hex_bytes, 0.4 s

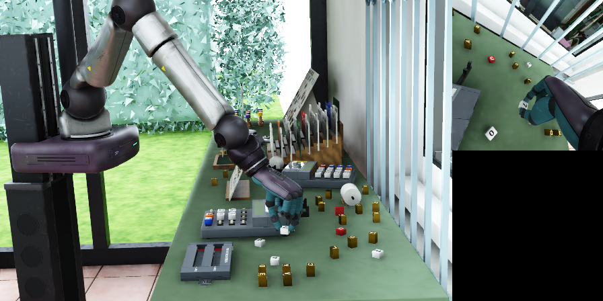R 108 437 1250, -1 100 0, 93 1 -36, 6, tips 15 30 124, 16 58 126, 6 44 64, -10 42 57, -22 41 51. Base. Camera 501, -1 21 98, 100 5 0

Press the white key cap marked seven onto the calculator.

A9566171E7F58021F1FFF800800800800800800800800800800800800800800800800800800
